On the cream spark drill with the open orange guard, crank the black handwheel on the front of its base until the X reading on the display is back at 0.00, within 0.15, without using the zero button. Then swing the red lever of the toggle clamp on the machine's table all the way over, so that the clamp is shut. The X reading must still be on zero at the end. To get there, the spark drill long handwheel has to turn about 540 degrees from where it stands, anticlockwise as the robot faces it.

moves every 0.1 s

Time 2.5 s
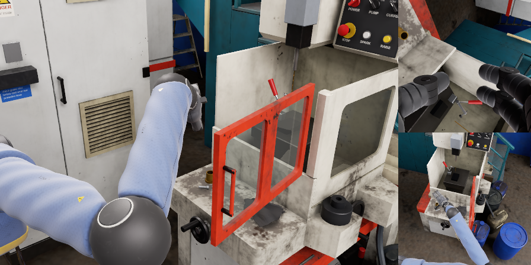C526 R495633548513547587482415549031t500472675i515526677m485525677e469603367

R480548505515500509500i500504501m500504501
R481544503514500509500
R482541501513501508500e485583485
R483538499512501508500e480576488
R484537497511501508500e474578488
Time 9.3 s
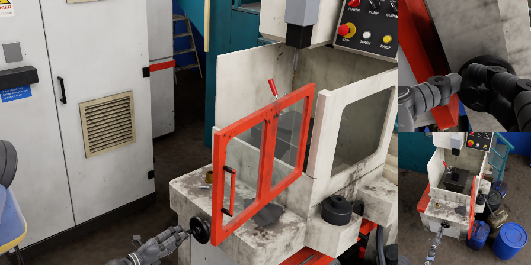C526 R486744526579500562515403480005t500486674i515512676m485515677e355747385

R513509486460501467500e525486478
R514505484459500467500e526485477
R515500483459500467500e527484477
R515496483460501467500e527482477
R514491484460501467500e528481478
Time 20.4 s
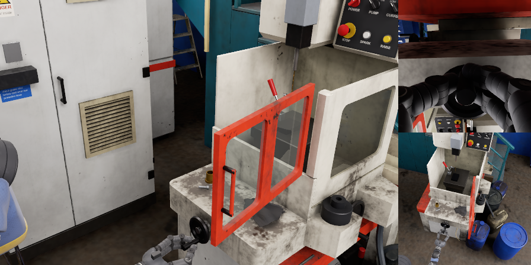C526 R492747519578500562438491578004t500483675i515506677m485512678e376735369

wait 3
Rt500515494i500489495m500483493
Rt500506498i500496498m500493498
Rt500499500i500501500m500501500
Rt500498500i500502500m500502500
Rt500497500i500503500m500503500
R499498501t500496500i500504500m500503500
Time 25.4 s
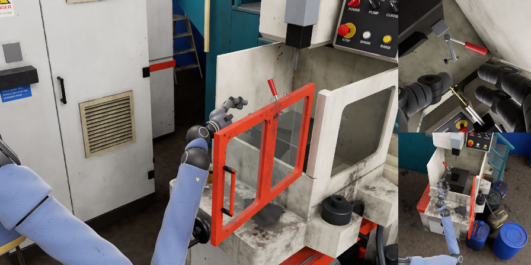C526 R545649591566498575443434549029t500473677i515526678m485525679e470722440

R526486534498495512500
R526487533497495512500
R526487532497494512500
R526486532498493513500
R523486528498493513500
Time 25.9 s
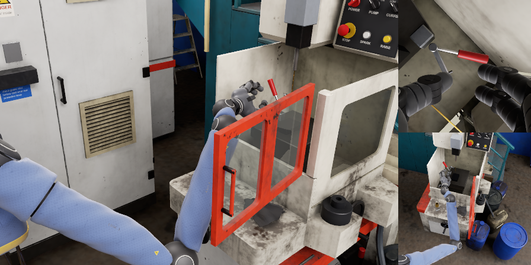C526 R562643609557514581454424546029t500473677i515526678m485525679e484707464

R519486524498494511500
R513489516499495508500
R507493510499497505500
R502496504
R499498501
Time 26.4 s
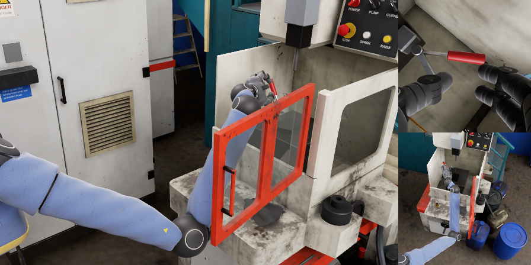C526 R569639617549522584461419544029t500473677i515526678m485525679e489696475

hold
hold
R497502505500499500500t500505500i500495500m500494500
R496506511499498501500
R494512519497498503500t500505500i500495500m500494500
R492517526496497504500t500505500i500495500m500494499
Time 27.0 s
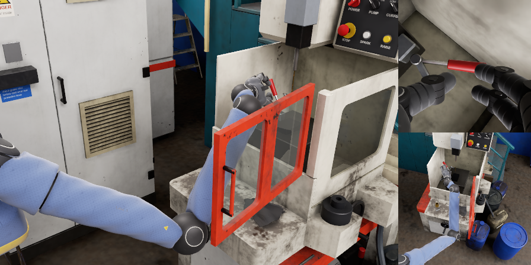C526 R568642622547525585462419545020t500478677i515521678m485520679e489696479

R490522531496497504500t500505500i500495500m500494499
R492522531496497504500t500505500i500495500m500494500
R498517530496497504500t500505500i500495500m500495500
R505512528497498504500t500505500i500495500m500495500
R511505522t500505500i500495500m500495500
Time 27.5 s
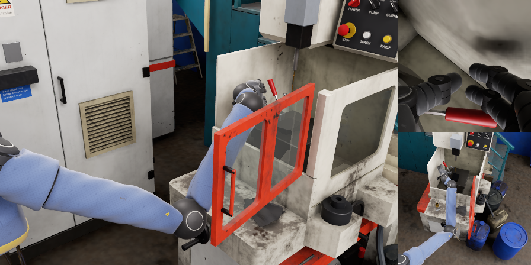C526 R568654638540534585466419548004t500486677i515514678m485511678e489692491

R513498513500501502500t500505500i500495500m500495500
R512490501501504503500t500504500i500495500
R509485492502508503500t500503499i500498499m500498499
R508482488503512504500t500509496i500493497m500492497
R509481486504514506500t500516492i500488494m500487494
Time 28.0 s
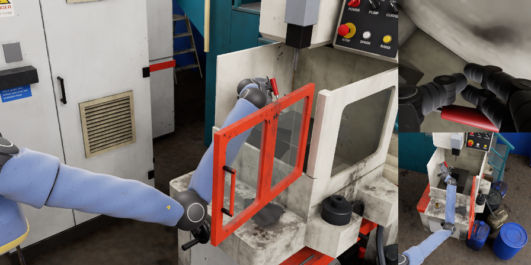C526 R575650638547535581476416549000t500492676i515507677m485505677e489689495

R511483486504516507500t500520489i500485493m500484492
R512486485504517507500t500514493i500490496m500489495
R513489484505517507500t500507497i500496499m500494498
R513492484506517506500t500501500i500501501m500499500
R512495485506517506500t500498500i500502501m500501500
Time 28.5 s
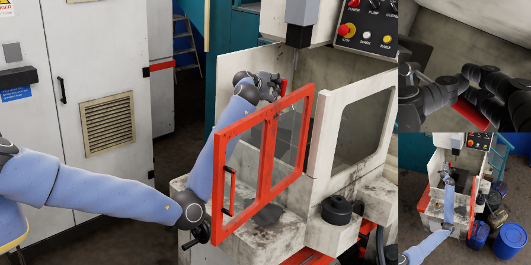C526 R583644630565535568503410544000t500494675i515506677m485505678e488691497

R510497487506516505500t500502499i500499500m500497499
R508499489505514503500t500508496i500494498m500493497
R507500491504511503500
R505500492503508502500m500493497
R503499494502505501500t500506497i500496498m500495497
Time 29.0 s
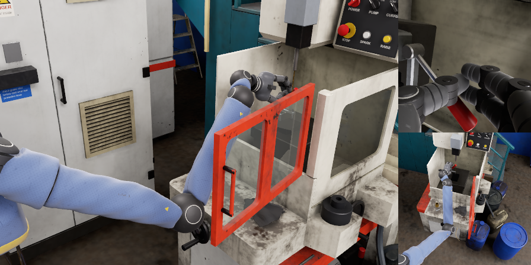C526 R588644623576535554519408533000t500494675i515505677m485505677e488692495

R501499497t500508497i500495498m500494497
R499499499500501500500t500513494i500491496m500489495
Rt500515492i500489494m500487494
Rt500516491i500488494m500485493
R499498500t500517490i500487493m500484492
hold
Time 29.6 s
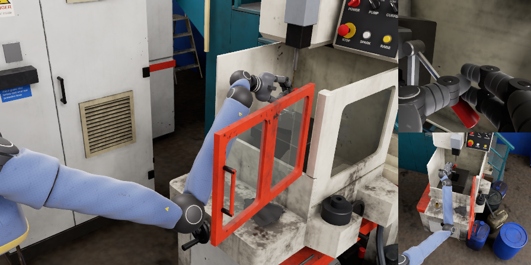C526 R589644623577535553520407532000t500495675i515505677m485505677e488692495

hold
Ri500487494
hold
Rt500515492i500489494m500486493
Rt500509495i500494497m500491496
Rt500503498i500498499m500496498
Rt500497501i500502501m500500501
Ri500502501m500500501
R497497501t500506497i500496498m500494497
R494495504t500514492i500489494m500487493
R488492503500499499500t500518490i500486493m500484492
R478488496502497498500m500486493
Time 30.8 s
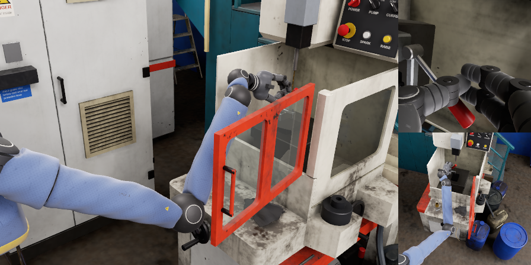C526 R586642623577534554519407532000t500496674i515505676m485504677e488692496

R469485486503496498500
R464486476504495498500i500487494m500486493e489525488
R463486470505494496500t500513493i500490495m500489494
R465486466506493492500t500498498i500504499m500503498
R470486464505492489500t500480502i500519502m500522501
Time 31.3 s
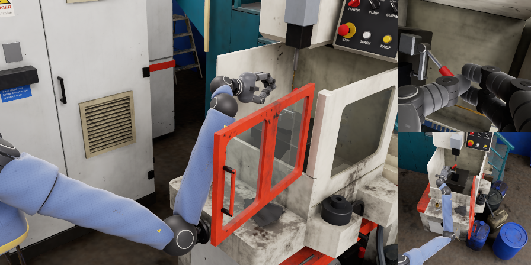C526 R567635609573521564506403525000t500495673i515507675m485506676e482706486

R476487464505492487500t500473503i500527503m500528502
R480488466505492485500t500474503i500524502
R481489466504491484500m500512501
R481489466504491484500i500505500m500504500
R481488467505491485500i500501500
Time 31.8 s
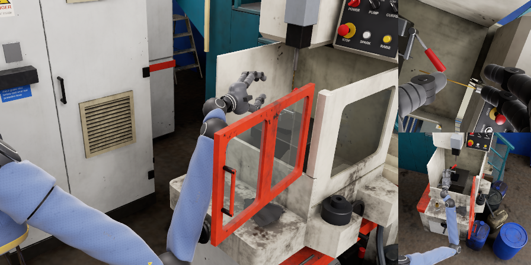C526 R555628590565497576476404517045t500466676i515533678m485533678e478715457

R483488469505492485500
R485490473504493487500
R488493479503494490500
R492495486502496493500
R495496493501498496500
